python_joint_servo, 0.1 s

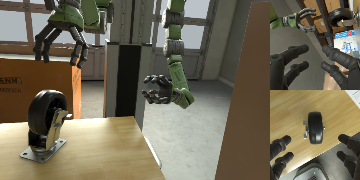R joints 17 -24 88 61 129 129 -127, 520 -354 1039, 34 -19 -92, -48 -88 0, 87, tips 18 -52 146, 18 52 147, -18 52 147, -18 -53 146. L joints -8 -19 38 41 153 -91 -121, 458 -52 928, 38 -84 39, 43 -21 -88, 24, tips 19 20 147, 18 -20 146, -18 -20 146, -18 20 146. Torso joints 732. Camera 1105 -303 1183, -89 27 -37, 26 96 8
right.servo_j([0.299, -0.416, 1.538, 1.065, 2.255, 2.246, -2.212])
right.gripper.move(0.087)
right.move_thumb(0.018, -0.052, 0.146)
right.move_index(0.018, 0.052, 0.147)
right.move_middle(-0.018, 0.052, 0.147)
right.move_ring(-0.018, -0.053, 0.146)
left.servo_j([-0.133, -0.326, 0.669, 0.715, 2.676, -1.593, -2.116])
left.gripper.move(0.024)
left.move_thumb(0.019, 0.020, 0.147)
left.move_index(0.018, -0.020, 0.146)
left.move_middle(-0.018, -0.020, 0.146)
left.move_ring(-0.018, 0.020, 0.146)
torso.move(0.732)

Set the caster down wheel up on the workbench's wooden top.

finish()
